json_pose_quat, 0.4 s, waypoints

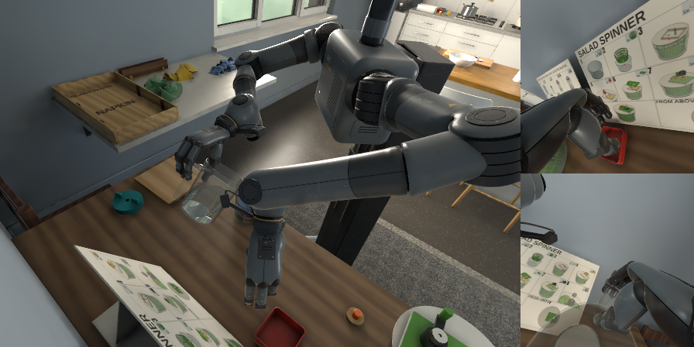R 506 251 263, 28 51 -81, 72 45 53, 39, tips 17 16 124, 26 72 125, 6 73 125, -14 64 121. L 369 497 169, 0 0 -100, -6 -100 0, 38, tips 16 -19 124, 26 -74 124, 6 -74 125, -13 -40 66. Base. Camera 436 794 747, -12 -75 -65, -99 8 10
{"right": {"position": [0.506, 0.251, 0.263], "rotation": [0.013, 0.429, 0.850, 0.305], "gripper": 0.039, "thumb": [0.017, 0.016, 0.124], "index": [0.026, 0.072, 0.125], "middle": [0.006, 0.073, 0.125], "ring": [-0.014, 0.064, 0.121]}, "left": {"position": [0.369, 0.497, 0.169], "rotation": [0.002, 1.000, -0.031, -0.001], "gripper": 0.038, "thumb": [0.016, -0.019, 0.124], "index": [0.026, -0.074, 0.124], "middle": [0.006, -0.074, 0.125], "ring": [-0.013, -0.040, 0.066]}, "base": [0.000, 0.000, 0.000]}

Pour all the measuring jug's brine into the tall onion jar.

{"right": {"position": [0.502, 0.254, 0.266], "rotation": [0.019, 0.401, 0.860, 0.315], "gripper": 0.024, "thumb": [0.023, 0.057, 0.110], "index": [0.024, 0.048, 0.117], "middle": [0.006, 0.057, 0.120]}, "left": {"position": [0.369, 0.496, 0.169], "thumb": [0.017, -0.019, 0.124], "index": [0.026, -0.073, 0.124], "middle": [0.006, -0.074, 0.124]}}
